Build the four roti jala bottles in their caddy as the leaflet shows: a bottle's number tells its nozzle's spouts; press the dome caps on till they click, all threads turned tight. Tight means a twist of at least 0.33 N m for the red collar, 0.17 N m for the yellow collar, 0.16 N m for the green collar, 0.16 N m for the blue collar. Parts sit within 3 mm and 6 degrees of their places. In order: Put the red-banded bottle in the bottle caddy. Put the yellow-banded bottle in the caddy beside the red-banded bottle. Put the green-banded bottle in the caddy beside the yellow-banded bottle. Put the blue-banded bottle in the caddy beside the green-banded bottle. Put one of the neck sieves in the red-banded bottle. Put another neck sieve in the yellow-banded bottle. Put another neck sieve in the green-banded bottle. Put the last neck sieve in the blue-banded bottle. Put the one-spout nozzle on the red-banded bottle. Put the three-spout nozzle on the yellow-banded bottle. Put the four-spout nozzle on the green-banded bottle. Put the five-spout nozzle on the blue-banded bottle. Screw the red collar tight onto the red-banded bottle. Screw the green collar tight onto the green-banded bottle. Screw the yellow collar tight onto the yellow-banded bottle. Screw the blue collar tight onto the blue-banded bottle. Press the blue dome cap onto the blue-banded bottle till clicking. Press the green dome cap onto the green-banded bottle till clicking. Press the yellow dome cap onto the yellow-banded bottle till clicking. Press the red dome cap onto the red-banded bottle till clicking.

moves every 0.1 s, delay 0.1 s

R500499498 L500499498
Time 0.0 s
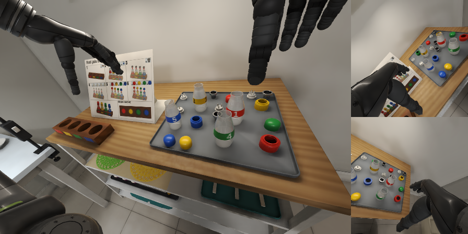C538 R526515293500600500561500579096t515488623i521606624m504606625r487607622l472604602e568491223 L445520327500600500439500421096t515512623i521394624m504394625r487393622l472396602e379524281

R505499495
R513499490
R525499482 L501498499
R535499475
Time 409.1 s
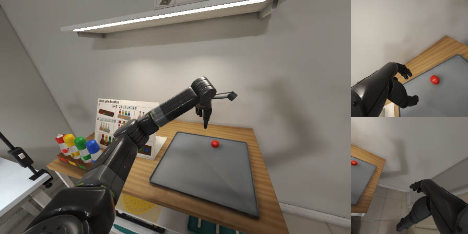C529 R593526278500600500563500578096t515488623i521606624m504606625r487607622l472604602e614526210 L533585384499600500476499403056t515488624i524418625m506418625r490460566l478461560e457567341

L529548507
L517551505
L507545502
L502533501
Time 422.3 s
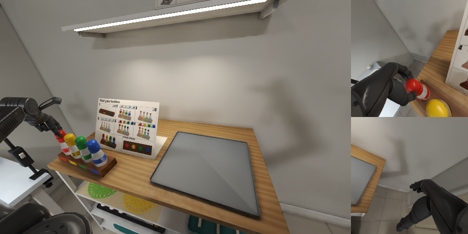C529 R594525278500600500563500578096t515488623i521606624m504606625r487607622l472604602e615526210 L342585380507600507568500427033t515477624i525430625m507429625r490457556l478458551e378550284

L500503499
Lt505468489
hold
hold
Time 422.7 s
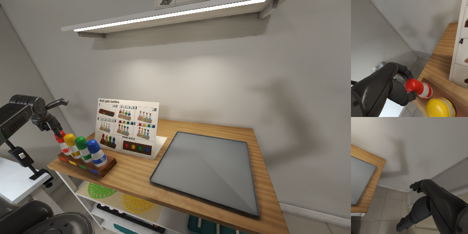C529 R593526278500600500563500578096t515488623i521606624m504606625r487607622l472604602e615526210 L342586380500600501568501427033t515477624i525430625m507429625r490457556l478458551e379549286

hold
L500499499
L500496499t502475493i497513497m499513496
Lt501491498i499504499m500505499
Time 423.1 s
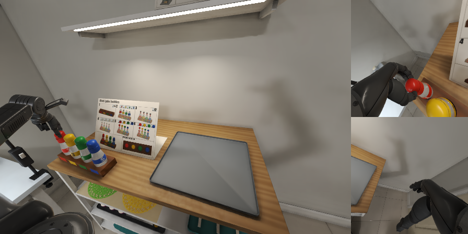C529 R593526279500600500563500578096t515488623i521606624m504606625r487607622l472604602e615526210 L342586380500600500568500427033t516478624i525430625m507429625r490457556l478458551e379549286

Lt500501500i500499500m500499500
Lt500501500
L502497499t500501500i500498500m500498500
L503498501t500501500i500498500m500498500
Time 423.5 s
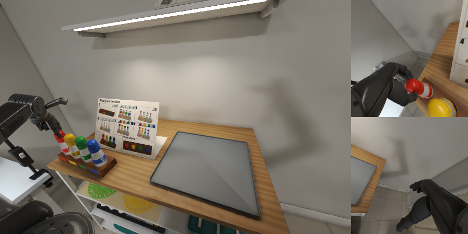C529 R594525278500600500563500578096t515488623i521606624m504606625r487607622l472604602e615526210 L342585379500600500568500427038t516480624i525428625m507427626r490457556l478458551e379548286

L504499503t500502500i500497500m500497500
L504499502
L503499499i499500500m500500499r500501502l500500502
L502498496t499500500m500501500r500502506l501502505
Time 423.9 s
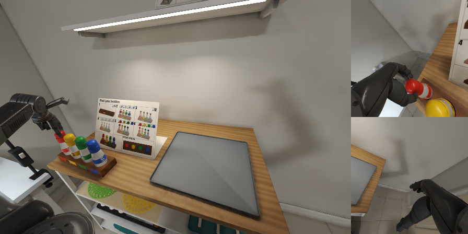C529 R593525278500600500563500578096t515488623i521606624m504606625r487607622l472604602e615526210 L343585380500600500568500427042t516482624i525425625m507424626r490457556l478458551e379548286

L501498495t499499500r500501504l501504505
L499498495r500502504l501502504
L498499496r500501503l501501502
L497499499
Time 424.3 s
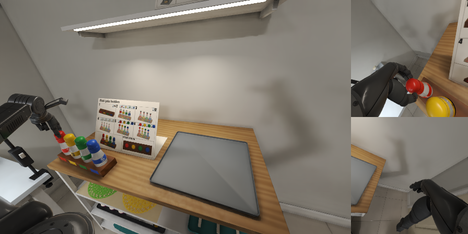C529 R593525278500600500563500578096t515488623i521606624m504606625r487607622l472604602e615526210 L343585379500600500569500427041t515481624i524426625m507425626r490460562l479461557e379548285

L497499500r500500502l500500501
L498499502
L499499503
L500498504l500500501
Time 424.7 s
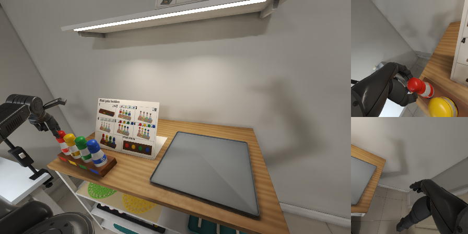C529 R593525278500600500563500578096t515488623i521606624m504606625r487607622l472604602e615526210 L341585379500600500569500427041t515481624i524426625m507425626r490460564l478461558e379548285

L501498504r500500501
L503498503
L505499502
L505499501
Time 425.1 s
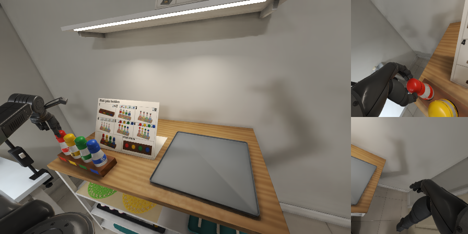C529 R593525278500600500563500578096t515488623i521606624m504606625r487607622l472604602e615526210 L341585380500600500568500427041t515481624i524426625m507425626r490460565l478461559e379549287

L505499499t500502500i500498500m499498500
L502499497r500500501l501500501
L500500496t500501500
L499500497
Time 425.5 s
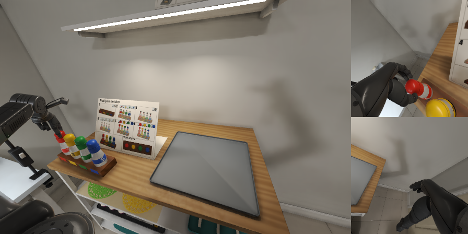C529 R593525278500600500563500578096t515488623i521606624m504606625r487607622l472604602e615526210 L342585380500600500569500427044t515483624i524424625m506424626r490460565l479461559e379548287

L500501498
L501500499
hold
hold
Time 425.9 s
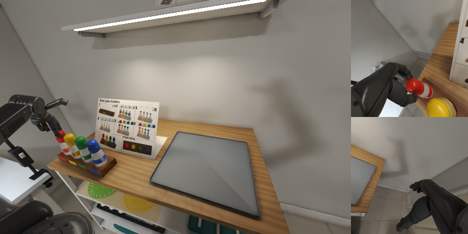C529 R593525278500600500563500578096t515488623i521606624m504606625r487607622l472604602e615526210 L342586379500600500568500427044t515483624i524424625m506423626r490460566l479461560e379549286

Lt500494500i500505500m500506500
Lt500488500i500511500m500512500
Lt500488500i500512500m500513500
Lt501494499i499502500m500501499
Lt502481495i498505498m500504497r500499498l500499498
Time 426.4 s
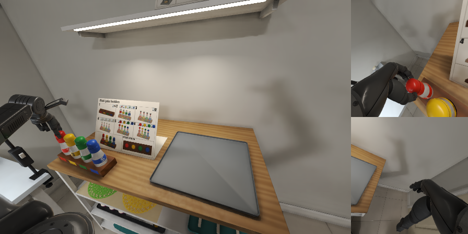C529 R593525278500600500563500578096t515488623i521606624m504606625r487607622l472604602e615526210 L342586380500600501569500427035t515480626i525430626m506431627r490460566l479461560e379549286

Lt503472491i498509496m500508495r500500497l501500497
Lt502477493r500500497l501500497
Lt502477494i498516497m500513496r500500497l501500497
Lr500500497
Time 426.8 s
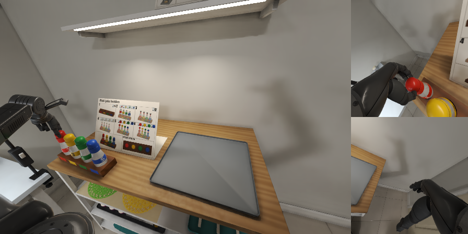C529 R593525278500600500563500578096t515488623i521606624m504606625r487607622l472604602e615526210 L342586379500600500568500427033t515476624i524427625m506429625r490460563l479461557e379549286

Lr500500497l500500498
Lt502476493i499514497r500500497l500500498
hold
Lt502475493r500499498l500499498
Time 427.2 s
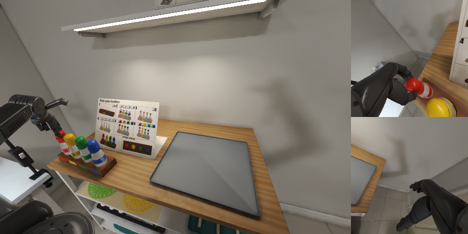C529 R593525278500600500563500578096t515488623i521606624m504606625r487607622l472604602e615526210 L342586380500600500568500427033t515478625i524428626m506431625r490460559l479461554e379549286

hold
L501499500
L501500500r499499499l500499499
hold
hold
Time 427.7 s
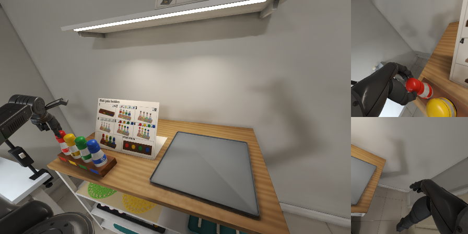C529 R593525278500600500563500578096t515488623i521606624m504606625r487607622l472604602e615526210 L342586380500600500568500427033t515477625i525428626m506431625r490459557l479459552e379549286

L501505500t503470491i497516496m500513496r500499499l500499499
L501510500t502475493i498513497m500511497
L501513499t503473492i498514496m500511496r500498499
L501515500t503470490i498515496m499513495
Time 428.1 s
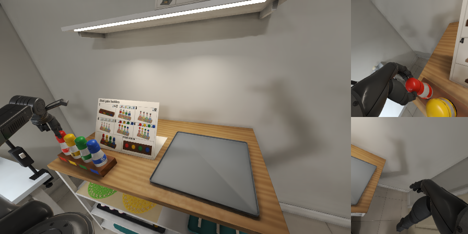C529 R593526278500600500563500578096t515488623i521606624m504606625r487607622l472604602e615526210 L342587380500600501568501427033t515477625i524429626m506431625r490458556l478458551e379549286

L501515501t503468489i497516496m499515495
L501513502498500500500t504466488i497517496m499515495
L500506502
L500498502
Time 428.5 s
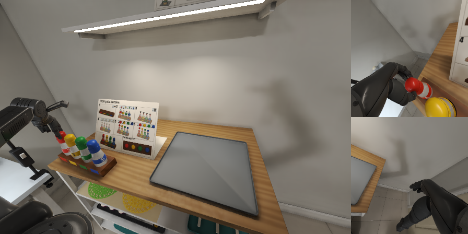C529 R593526279500600500563500578096t515488623i521606624m504606625r487607622l472604602e614526211 L341588380500600502569502427032t514477624i524428625m505431624r490457556l478458551e378549287

L500492501
L501487500
L501487499t503470490i498516496m501514495
Lt502476493i499513497m501511496
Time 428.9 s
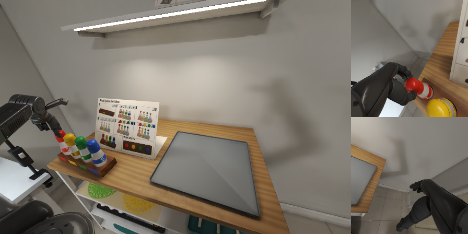C529 R593525278500600500563500578096t515488623i521606624m504606625r487607622l472604602e615526210 L342585379500600500569500427032t515477624i524428625m505431625r490457556l478458551e379548286

hold
Lt502473491i498515496m500513495
L501498500t503470490i498516496m499515495
Lt503467488i497518495m499516494
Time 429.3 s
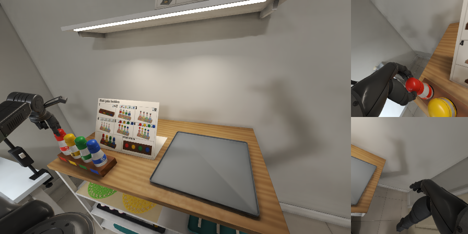C529 R594525278500600500563500578096t515488623i521606624m504606625r487607622l472604602e615526210 L342584379500600500569500427033t515477624i524428625m506430625r490457556l478458551e379548286

hold
hold
hold
L501502500
